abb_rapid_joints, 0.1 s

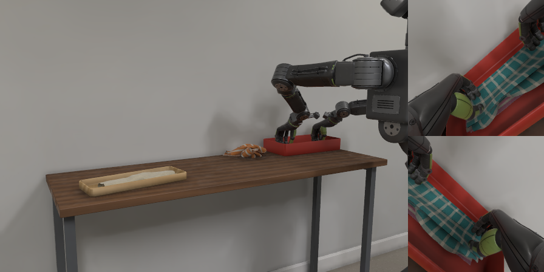R joints 62 34 -79 84 31 -52 56, 616 -139 32, 13 1 -99, 98 14 13, 17, tips 15 31 125, 21 63 126, 4 63 125, -12 63 122, -28 65 109. L joints 90 19 -123 82 38 -44 93, 611 67 35, 14 -2 -99, -98 12 -14, 17, tips 15 -31 125, 21 -63 125, 4 -63 126, -13 -64 122, -27 -65 110. Torso joints 404. Base. Camera -851 1285 376, 88 -45 -16, -46 -89 0
T_ROB_R: MoveAbsJ [61.9,33.7,-78.6,84.1,31.2,-52.5,55.7], vmax, fine, tool0;
T_ROB_R: g_MoveTo 16.9;
T_ROB_R: Set_thumb [15.1,30.8,124.5];
T_ROB_R: Set_index [21.1,62.9,125.6];
T_ROB_R: Set_middle [3.8,62.6,125.0];
T_ROB_R: Set_ring [-12.5,63.0,122.0];
T_ROB_R: Set_little [-27.6,64.9,109.4];
T_ROB_L: MoveAbsJ [89.7,19.2,-122.5,82.4,37.5,-43.9,93.2], vmax, fine, tool0;
T_ROB_L: g_MoveTo 16.8;
T_ROB_L: Set_thumb [15.3,-31.0,124.7];
T_ROB_L: Set_index [21.1,-62.7,125.3];
T_ROB_L: Set_middle [3.9,-62.9,125.7];
T_ROB_L: Set_ring [-12.5,-63.6,121.9];
T_ROB_L: Set_little [-27.4,-65.4,109.6];
Set_torso [404.4];
Set_base [0.0,0.0,0.0];

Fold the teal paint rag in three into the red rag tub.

T_ROB_R: MoveAbsJ [62.1,33.2,-78.6,83.1,31.6,-52.1,55.1], vmax, fine, tool0;
T_ROB_R: g_MoveTo 49.1;
T_ROB_R: Set_thumb [15.1,13.9,124.4];
T_ROB_R: Set_index [21.0,79.9,125.5];
T_ROB_R: Set_middle [3.8,77.6,125.0];
T_ROB_R: Set_ring [-12.4,77.4,121.9];
T_ROB_R: Set_little [-27.5,79.1,110.3];
T_ROB_L: MoveAbsJ [89.7,18.9,-122.5,81.5,38.2,-43.5,92.6], vmax, fine, tool0;
T_ROB_L: g_MoveTo 50.3;
T_ROB_L: Set_thumb [15.3,-13.7,124.6];
T_ROB_L: Set_index [21.1,-79.8,125.2];
T_ROB_L: Set_middle [3.9,-79.9,125.7];
T_ROB_L: Set_ring [-12.5,-76.8,121.9];
T_ROB_L: Set_little [-27.3,-77.7,109.5];
Set_base [-0.1,0.0,0.0];
